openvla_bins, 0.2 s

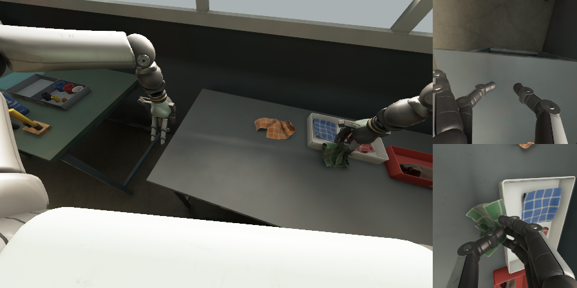R 543 -9 618, 9 33 94, 29 -91 29, 0, tips 0 -11 143, 23 -2 144, 0 7 147, -23 -1 145. L -208 -86 646, 0 55 84, 30 -80 52, 30, tips 0 25 145, 23 -101 131, 0 -23 147, -23 -102 129. Base. Head 5 56. Camera 1444, 0 -56 -83

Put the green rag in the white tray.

132 119 138 135 130 126 0 128 128 128 128 128 128 128 128 128 128 128 128 128 128 128 128 128 128 62 128 128 128 128 128 128 128 128 128 128 128 128 128 128 128 128 128
